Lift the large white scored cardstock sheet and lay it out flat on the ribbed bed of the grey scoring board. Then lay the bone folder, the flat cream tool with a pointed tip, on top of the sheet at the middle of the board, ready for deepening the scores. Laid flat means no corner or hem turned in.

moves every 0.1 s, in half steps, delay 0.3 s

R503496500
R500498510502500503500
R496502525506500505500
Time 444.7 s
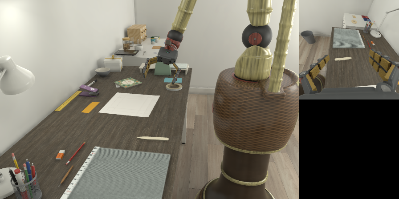C524 R509606540465558426406480528132e576473570

R489508550512502509500
R481512576515502514500
R477518597519502519500
R475522608521502522475
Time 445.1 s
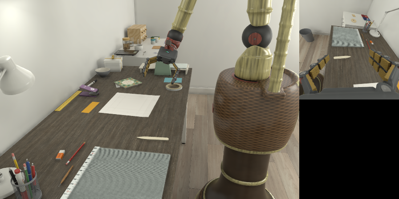C524 R508607546463560429407475527132e577473571

R473526609522502523500
R472528607522502523500
R471534606524502522500
R470540604525502521460
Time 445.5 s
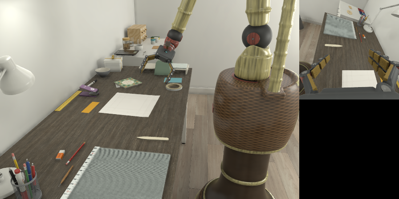C524 R503611565454562437412459524126e577476578

R466546599529504519460
R465554595532506516460
R464564583537508513460
R464576573542510506462
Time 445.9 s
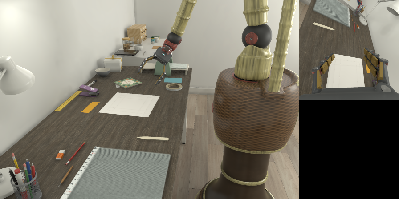C524 R496620588443563448420442516100e575484588

R465582558546512501500
R467582539545516494500
R475568521538516492500
R486548508528512491500
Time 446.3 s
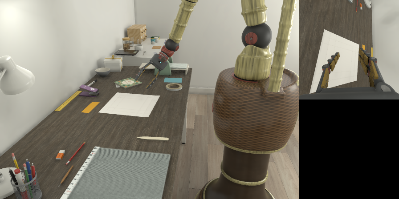C524 R486638608436571472426433501061e570497593

R494526502518508494500
R499508498
R502498499
hold
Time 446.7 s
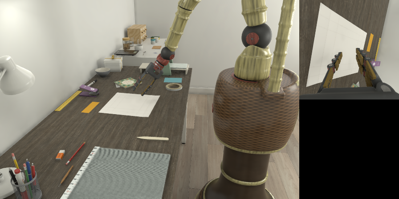C524 R482649611439579493422438493050e567503586

hold
hold
hold
R502494496
hold
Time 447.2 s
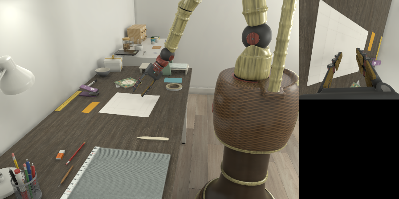C524 R482650611439579495422438493050e567504585

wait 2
R502498499
R501512494
R500528493
R497544492500498500500
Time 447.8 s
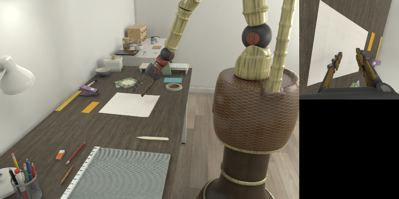C524 R482649611439579495422438493050e567503585

R497554492
R499552496
R506540498501500502500
R531520502501498502500
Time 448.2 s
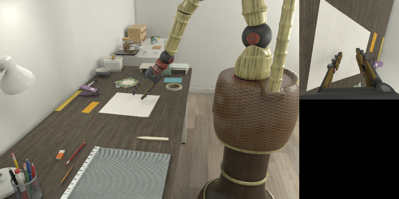C524 R481657610439579494421439493050e564511586

R560506503500494500500
R579498506500492500500
R589496509500492500500
R596500509500492500500
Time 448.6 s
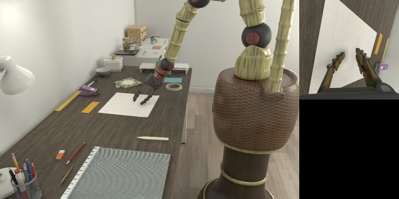C524 R485665610439579493422438491048e566516588

R596500509500492500500
R595500507502492499500
R593498509502492499500
R595498507499492498500
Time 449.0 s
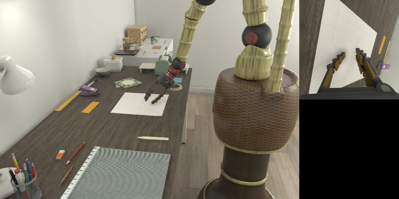C524 R504665612439578489423438487048e576513593

R596498509499490498500
R596498509500490497500
R593498509500492497500
R582498507502492499500
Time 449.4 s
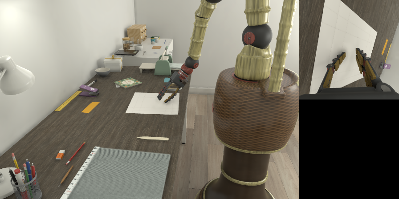C524 R522665613439578486424438483048e585511597

R566496506500494500500
R540480503
R518462501
R529456499499504508500
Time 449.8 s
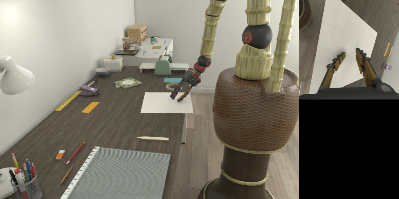C524 R542665616440578483425438477048e596510602

R556464499494512519500
R583482498490518530500e584522537
R596496499489520535500e602548554
R597504501490520537500
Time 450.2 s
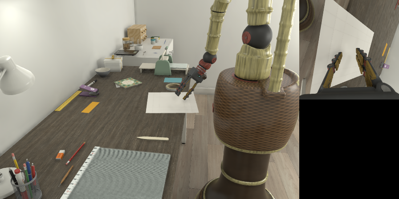C524 R550658616437575483428434479050e606505602

R590504498492520533500
R572500497493516525500
R551500495493512518500
R526500498497506510500
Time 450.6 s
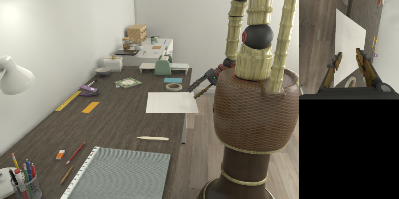C524 R570657616417555488445417494050e630517611

hold
hold
hold
R502498499
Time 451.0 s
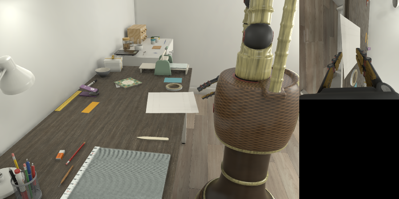C524 R579657616411545493455411501050e639522612

hold
hold
R502498499
hold
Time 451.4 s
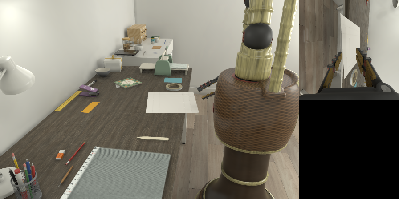C524 R579657616411545493455411501050e639522612

R502498499
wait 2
R500510497500500503500
R502526496498500507500
R503540498498498511500
R499546498498498511500
R479534498499500508500
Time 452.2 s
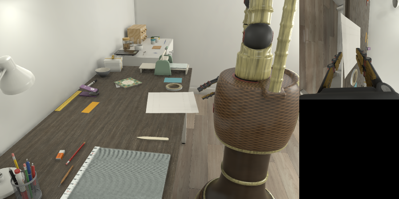C524 R579659616410544493456410501050e640527614

R459514498
R447502499
R447498499502500499460
R456496500500500500460
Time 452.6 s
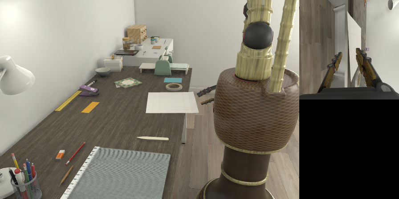C524 R577668616407536491463407502050e639538618

R466494500500500500460
R481494501
R494492499
R502490499501500502460
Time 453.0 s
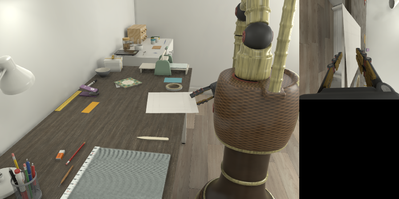C524 R567668616408537491463407502050e631538619

R500488497501500502461
R499486498
R499484498
R499482498
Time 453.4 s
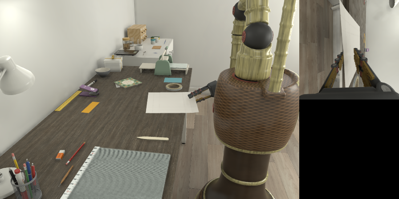C524 R564667617408537491463407501026e628537619

R498478497499500498500
R496470498500500493500
R493458498501500487500
R487442499500500483500
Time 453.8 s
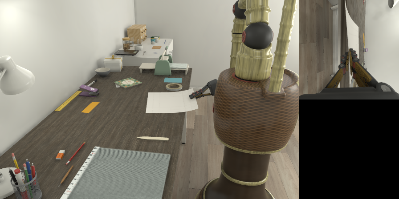C524 R564664617408537491463407502001e628533618

R482430499498500477500
R476420498498500474500
R470418500498500474500
R467420499498498477500
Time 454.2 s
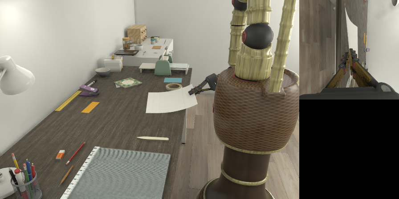C524 R562656617411545491455411502001e624521613

R470428500499498478500
R478444501498498484500
R486460501498500491500
R493480500499500496500
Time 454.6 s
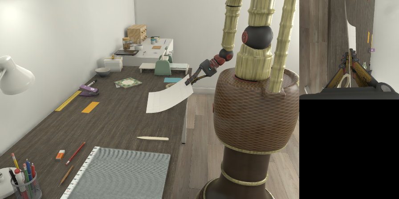C524 R556640617422562491438422503001e614495599

hold
hold
R502496499
hold
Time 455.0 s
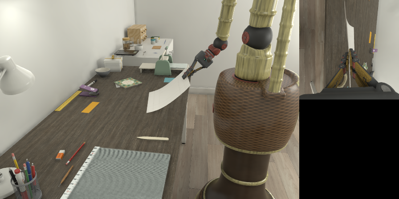C524 R552631617428569490431428503001e611485591

hold
R500496497
R500496497
hold
hold
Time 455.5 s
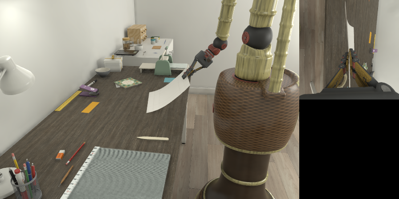C524 R552631617428569490431428503001e611485591

R486484498500500497500
R464470499500500493500
R440454499499500486500
R423442500499500481500
R417424502500500483500
R421410501498500484500
